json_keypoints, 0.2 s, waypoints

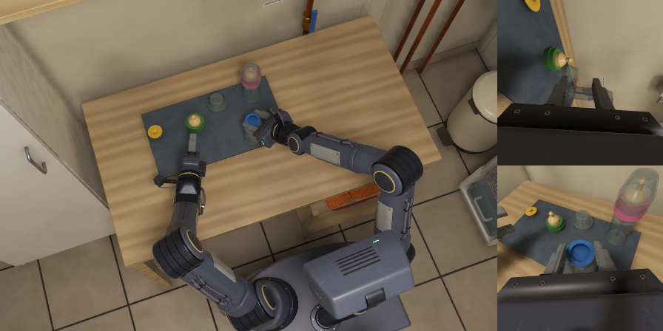R 579 14 149, 71 41 -57, 51 -86 0, 45. L 576 207 131, 90 -32 -29, 22 -23 95, 40. Base. Camera -54 226 1659, 31 -10 -95, -33 -95 -1
{"right": {"points": [494.3, -35.8, 218.0, 562.6, 42.0, 149.1, 595.6, -14.0, 149.2]}, "left": {"points": [467.6, 245.4, 165.8, 582.6, 200.3, 159.7, 569.5, 214.0, 103.1]}, "base": [0.0, 0.0, 0.000]}

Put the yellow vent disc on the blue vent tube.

{"right": {"points": [494.4, -35.8, 217.7, 562.9, 41.2, 148.6, 594.8, -13.1, 148.5]}, "left": {"points": [491.7, 277.2, 163.7, 602.8, 227.8, 141.5, 593.5, 263.8, 94.8]}, "base": [0.0, -0.1, 0.000]}
